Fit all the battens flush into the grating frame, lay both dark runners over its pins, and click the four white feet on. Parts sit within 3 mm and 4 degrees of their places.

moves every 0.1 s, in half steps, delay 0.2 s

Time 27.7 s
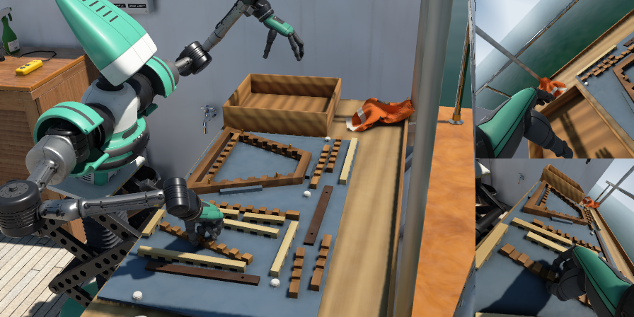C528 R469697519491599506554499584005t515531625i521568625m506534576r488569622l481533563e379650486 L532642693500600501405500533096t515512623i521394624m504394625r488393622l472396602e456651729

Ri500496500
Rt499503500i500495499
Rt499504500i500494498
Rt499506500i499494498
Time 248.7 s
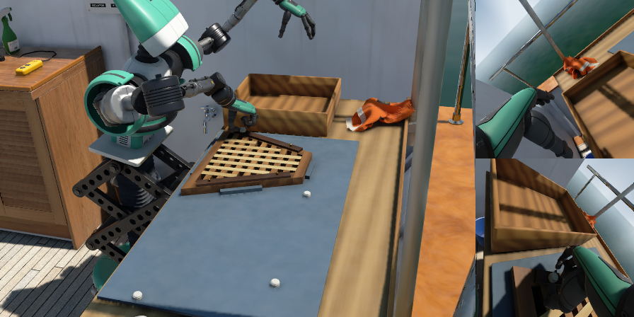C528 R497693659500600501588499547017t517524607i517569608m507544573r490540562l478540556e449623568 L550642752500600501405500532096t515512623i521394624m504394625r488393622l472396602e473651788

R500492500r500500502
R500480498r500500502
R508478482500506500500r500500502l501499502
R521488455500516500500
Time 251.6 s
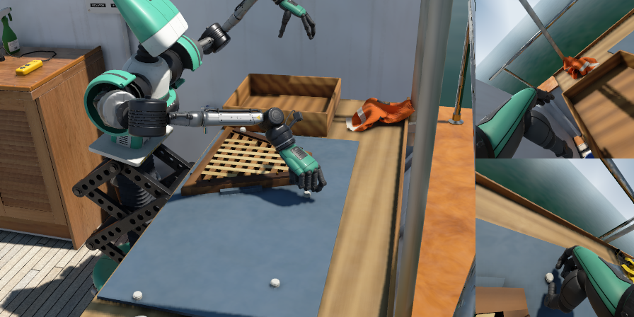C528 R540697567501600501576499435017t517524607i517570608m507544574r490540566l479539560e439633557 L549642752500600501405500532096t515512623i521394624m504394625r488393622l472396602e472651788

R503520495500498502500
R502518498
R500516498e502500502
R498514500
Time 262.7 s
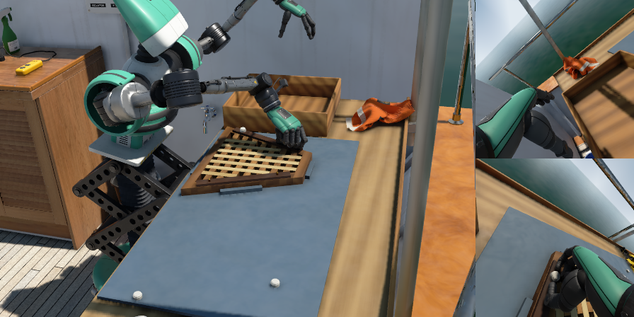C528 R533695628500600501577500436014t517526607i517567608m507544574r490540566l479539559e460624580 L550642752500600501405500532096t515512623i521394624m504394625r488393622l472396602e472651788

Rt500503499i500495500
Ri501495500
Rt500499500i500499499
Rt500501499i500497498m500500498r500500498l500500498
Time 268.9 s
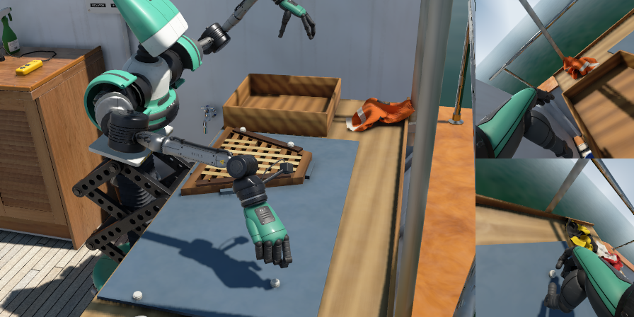C528 R513691482501600501545500411018t517524607i517570607m506544574r490540566l478539559e432641552 L549642752500600501405500532096t515512623i521394624m504394625r488393622l472396602e472651788

R500520498
hold
hold
hold
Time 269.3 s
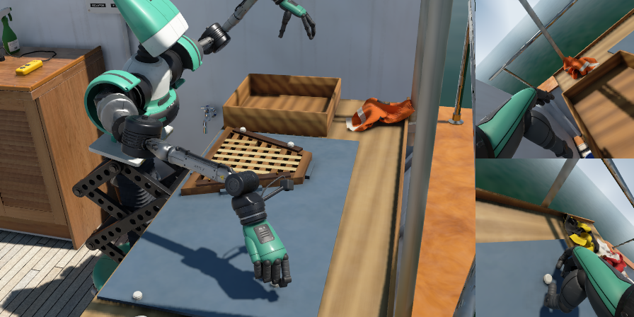C528 R513697478501600500544500410018t517524607i517570607m506544574r490540566l478539559e434644552 L550642752500600501405500532096t515512623i521394624m504394625r488393622l472396602e472651788

R501510504
R503520505500498498500
R501520504
R500516500
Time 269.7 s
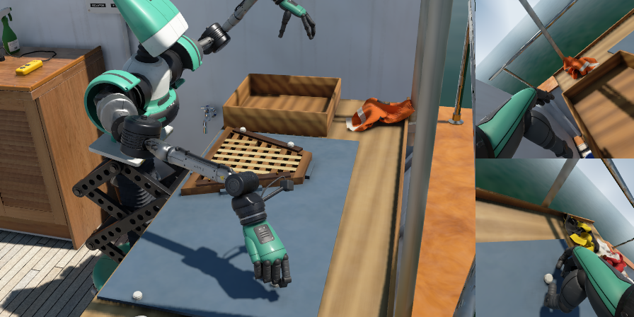C528 R513698479501600500545500410018t517524607i517570607m506544574r490540566l478539559e433644552 L550642752500600501405500532096t515512623i521394624m504394625r488393622l472396602e472651788

R500516500
R500514500
R500508500
hold
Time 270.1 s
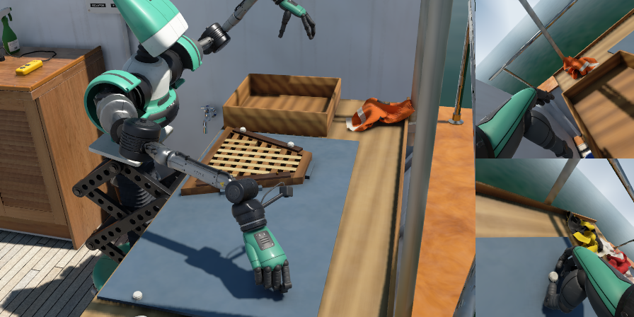C528 R513702479502600500545499411018t517524607i517570607m506544574r490540566l478539559e433646552 L549642752500600501405500532096t515512623i521394624m504394625r488393622l472396602e472651788

hold
Rt501505500i501495501
hold
Ri500495500
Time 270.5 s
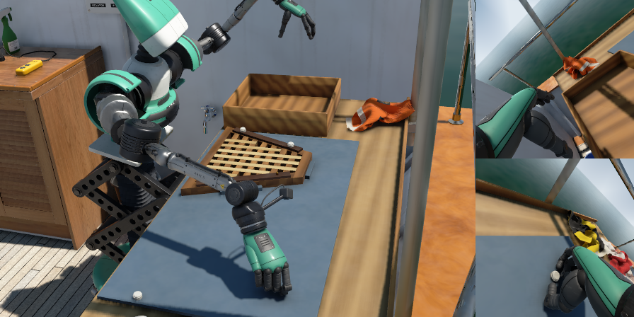C528 R513703479502600500545499411016t517525607i517569607m506544574r490540566l478539559e433646552 L549642752500600501405500532096t515512623i521394624m504394625r488393622l472396602e472651788

Ri500495500
Rt500501500i501495500
Rt500502500i501495500
Rt500500499i500499500
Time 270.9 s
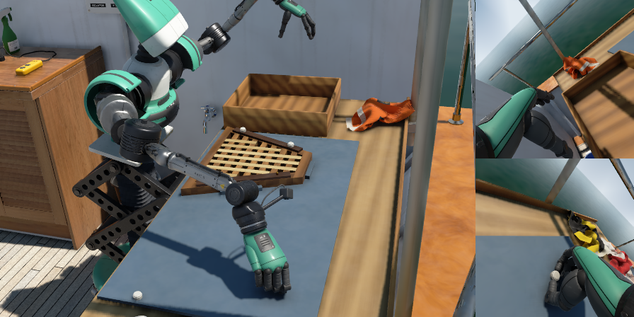C528 R513703479502600500545499411009t518529607i518562608m506544574r490540566l478539559e433646552 L549642752500600501405500532096t515512623i521394624m504394625r488393622l472396602e472651788

Rt500501499i500498499m500500499r500500499
Rt500503498i500497498m500500497r500500497l501500497
hold
Rt500504499i501496499m500500497r500500497
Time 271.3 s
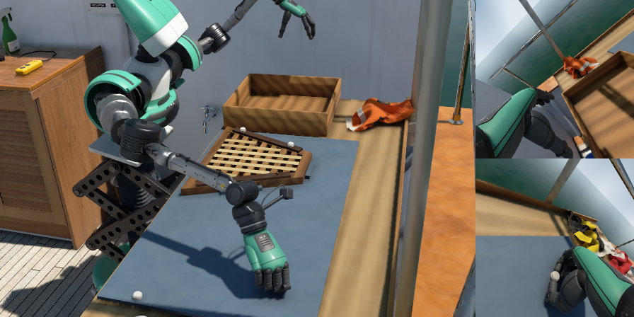C528 R513703479502600500545499411007t518530606i518561607m507544573r490540565l478539558e433646552 L550642752500600501405500532096t515512623i521394624m504394625r488393622l472396602e472651788

Rt500503499m500500497r500500497l501501498
Rm500500497l500501498
Rm500500497r500500497l500500498
Ri500495498m500500497r500501498l500500498
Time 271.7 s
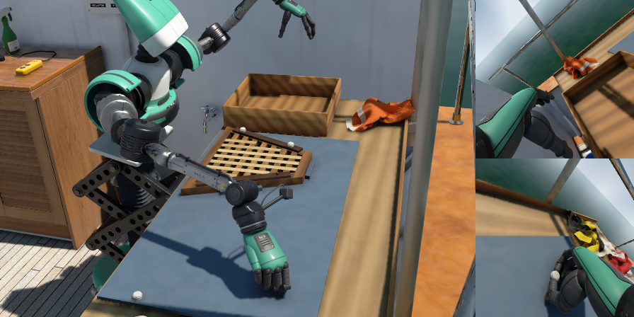C528 R513703479502600500545499411006t518531606i518561608m507544569r490540561l479540555e433646552 L549642752500600501405500532096t515512623i521394624m504394625r488393622l472396602e472651788

R500496500
R500490500m500501498r500501499l500501499
R500482500
R500474500r500501499
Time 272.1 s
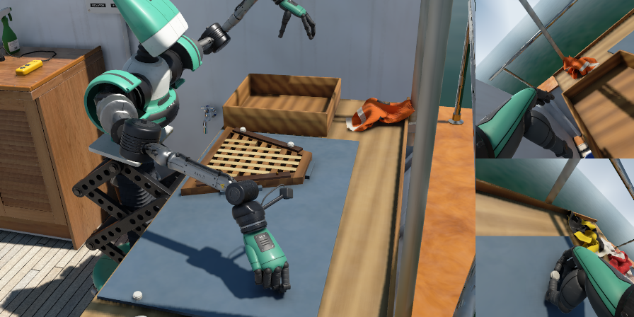C528 R513702478502600500545499411006t518531607i518561608m507544566r490541559l478541553e433645552 L550642752500600501405500532096t515512623i521394624m504394625r488393622l472396602e472651788

R500468502
R500460502
R502458520e483470495
R502466551e459460488
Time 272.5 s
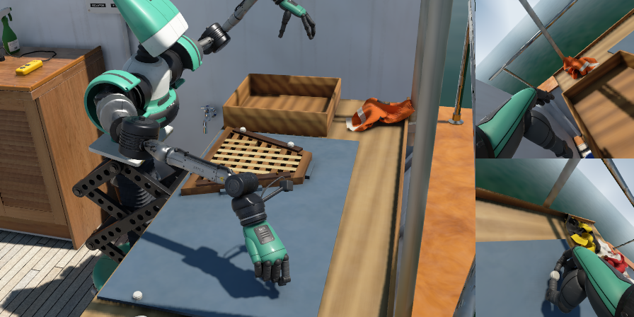C528 R513695479502600500545499411007t518531607i518561608m507545565r490541558l478541553e433643552 L550642752500600501405500532096t515512623i521394624m504394625r488393622l472396602e472651788

R504478579
R505492599
R507500609
R509502611
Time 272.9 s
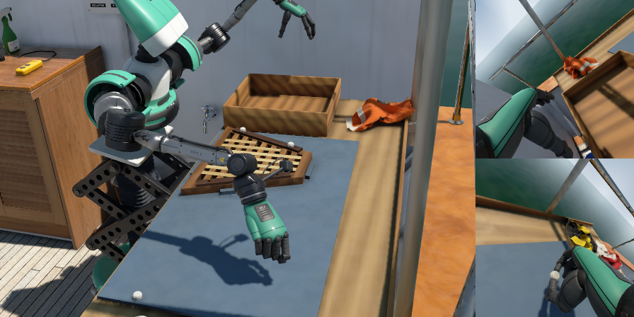C528 R514690494502600499545499411007t518531606i518561608m507545565r490541558l478541553e423636549 L549642752500600501405500532096t515512623i521394624m504394625r488393622l472396602e472650788

R509500611
R509498611502500502500
R509500609
R509500609
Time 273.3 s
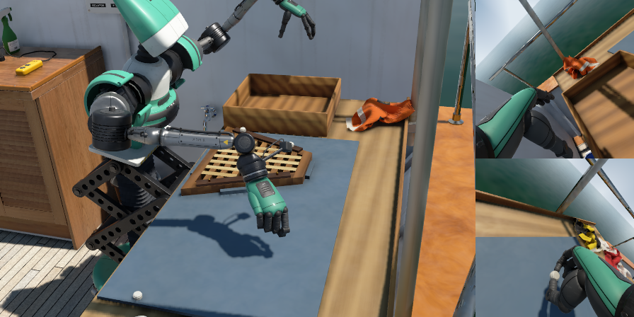C528 R516690518502600500545499411007t518531606i518561608m507545565r490541558l478541553e418635548 L549642752500600501405500532096t515512623i521394624m504394625r488393622l472396602e472650788

R509500611
R509500611
R509500611
R509500609e536482515
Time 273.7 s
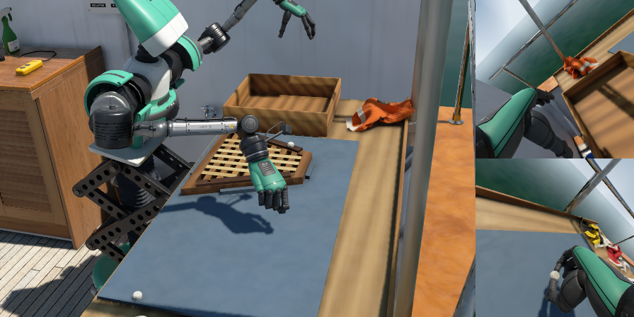C528 R517690541501600500545499411007t518531607i518561608m507545565r490541558l478541553e420634549 L549642752500600501405500532096t515512623i521394624m504394625r488393622l472396602e472650788

R509498609e541478518 Le505508497
R509498609e546478523
R508500605
R506500597
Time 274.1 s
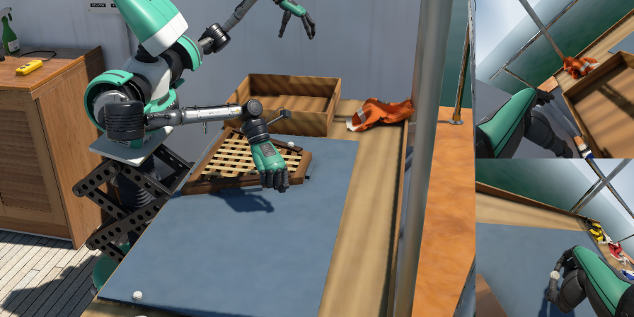C528 R519690565501600500545500411007t518531606i518561608m507545565r490541558l478541553e429630553 L549642752500600501405500532096t515512623i521394624m504394625r488393622l472396602e473651788

R505500581
R505500560
R504500536
R501500514
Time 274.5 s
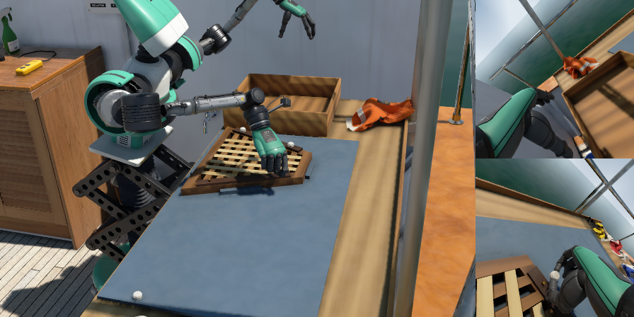C528 R520691583500600500545500411007t518531607i518561608m507545565r490541558l478541553e437628557 L550642752500600501405500532096t515512623i521394624m504394625r488393622l472396602e473652788

hold
hold
R500498500
R500502500e503496504
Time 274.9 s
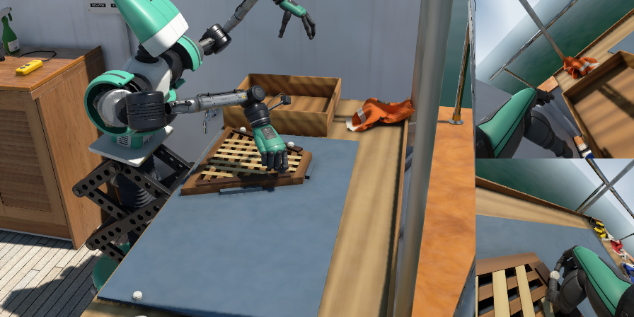C528 R520691585500600501545500411007t518531607i518561608m507545565r490541558l478541553e438628558 L549642752500600501405500532096t515512623i521394624m504394625r488393622l472396602e473652788

R500508502e503494504
R500510502
R500510500
hold
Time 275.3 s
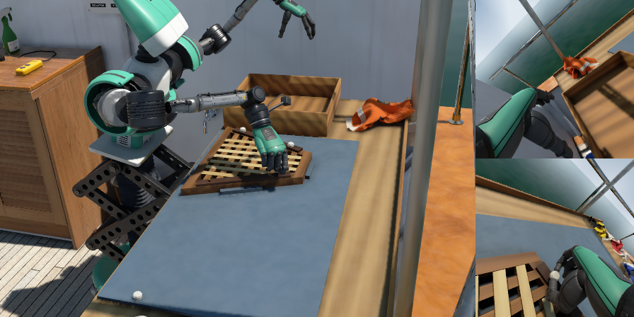C528 R520692585500600501545501411007t518531607i518561608m507545565r490541558l478541553e439628558 L550642752500600501405500532096t515512623i521394624m504394625r488393622l472396602e473651788

R500504500
hold
R498502502t499501499i501494497m500500499r500501499
R498502500
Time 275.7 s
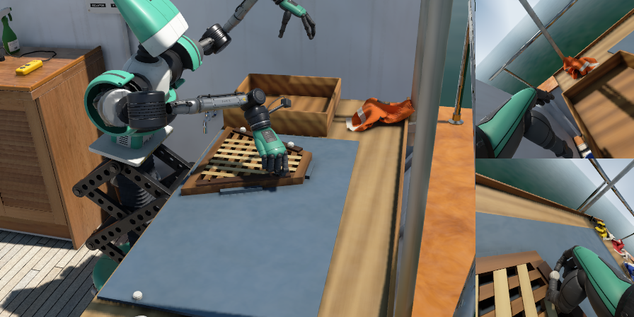C528 R520693585500600501545501411007t518531607i518561608m507545565r490541558l478541553e439628558 L550642752500600501405500532096t515512623i521394624m504394625r488393622l472396602e473652788

R498502498
R500502498
R500502500
R500502500
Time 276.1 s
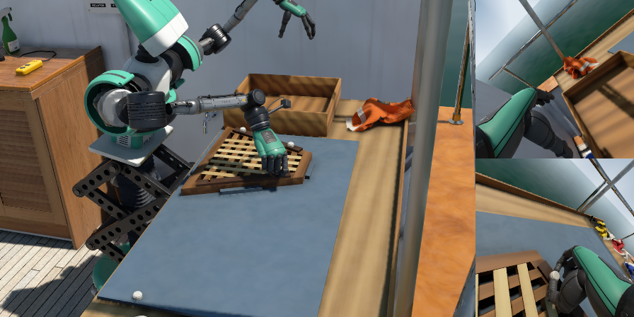C528 R520694585500600501545501411007t518531607i518561608m507545564r490542557l478541553e439628558 L550642752500600501405500532096t515512623i521394624m504394625r488393622l472396602e473652788

hold
hold
hold
Rt500501500i501497499
Rt501500500i500499500
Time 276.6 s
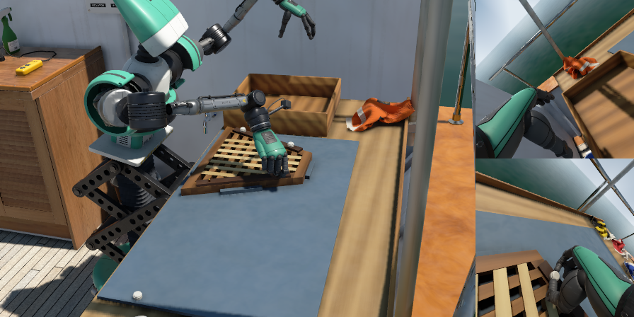C528 R520694585500600501545501411007t518531607i518561608m507545564r490542557l478541553e439629558 L550642752500600501405500532096t515512623i521394624m504394625r488393622l472396602e473652788

Rt500499500i500501500
Rt500498500i500502500
Rt499497500i499502500
Rt499497500i499503500
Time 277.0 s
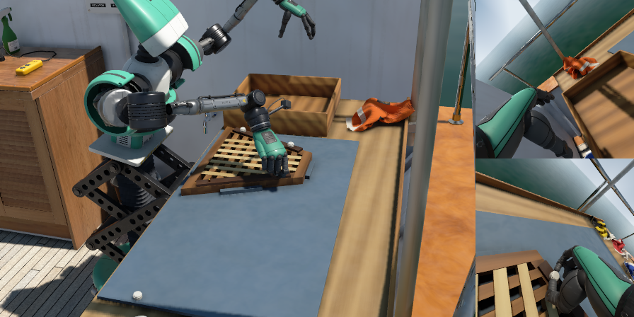C528 R520694585500600501545501411009t518529607i518562608m507545564r490542557l478541553e439629558 L550642752500600501405500532096t515512623i521394624m504394625r488393622l472396602e473652788

Rt499496499i499506499m500499504r500498502l500499502
Rt500498499m500499507r500499504l500499504
Rm500499507l500500503
Rm500500505r500500502l500500503
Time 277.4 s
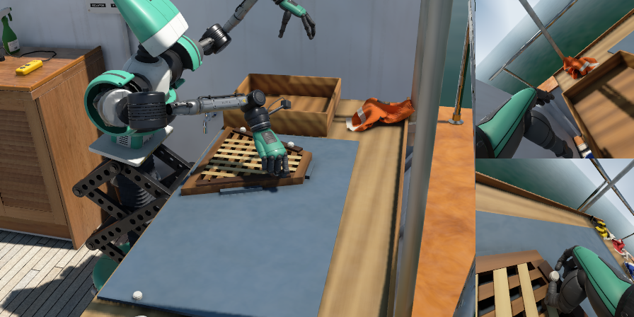C528 R520694585500600501545501411016t517525606i517568608m507544568r490541559l478540554e439629558 L550642752500600501405500532096t515512623i521394624m504394625r488393622l472396602e473652788

Rm500500503r500500502
Rr500500502
R500494500m500500501r500500502l501500501
R500482500r500500502
R503478495r500500502l500500501
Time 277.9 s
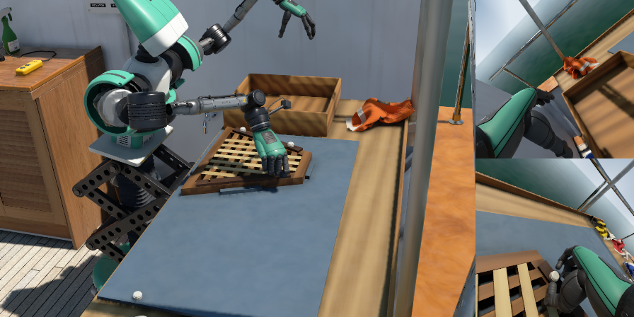C528 R520694585500600501545501411016t517525606i517569608m507543573r490541563l478540557e439628558 L550642752500600501405500532096t515512623i521394624m504394625r488393622l472396602e473652788

R509484484l500499501
R512494477r500499501
R512504477r500499501
R507510484l501500501
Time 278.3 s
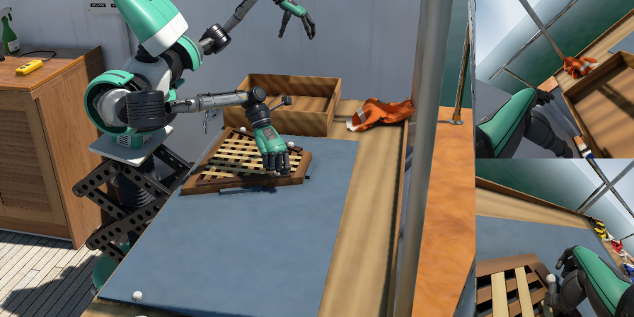C528 R522691583500600501545501411016t517525606i517569608m507543574r490541565l478540559e438628558 L549642752500600501405500532096t515512623i521394624m504394625r488393622l472396602e473651788

R503514493
R500514500
R498518500
R498524500t500499502
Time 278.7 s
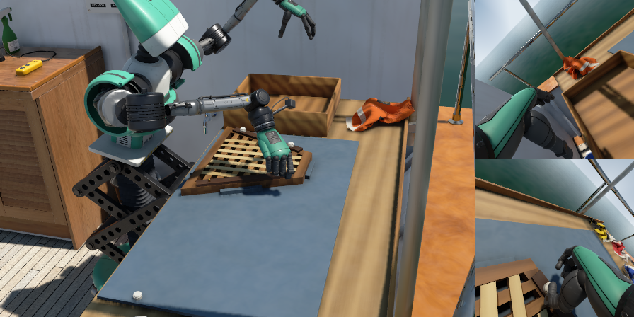C528 R523692580501600501545500411015t517526605i517569608m507543574r490540566l479539560e439629558 L549642752500600501405500532096t515512623i521394624m504394625r488393622l472396602e473651788

R500528498t500498503
R499528496
Rt501497504
R499520496t501496505
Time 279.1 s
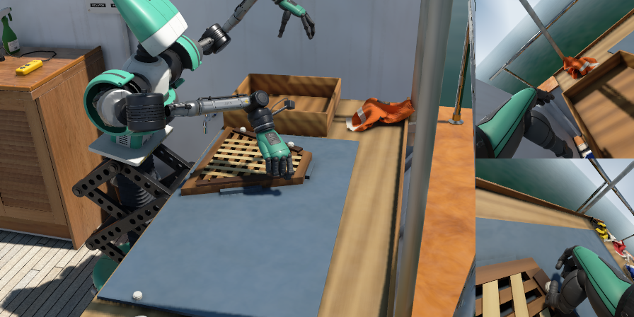C528 R523693581501600501545501411014t516528603i517569608m507543574r490540566l479539560e439630558 L549642752500600500405500532096t515512623i521394624m504394625r488393622l472396602e473651788

R499510496t502495506
R498498498
R496490501t502495506e496486503
R492488512t501495505e499486504
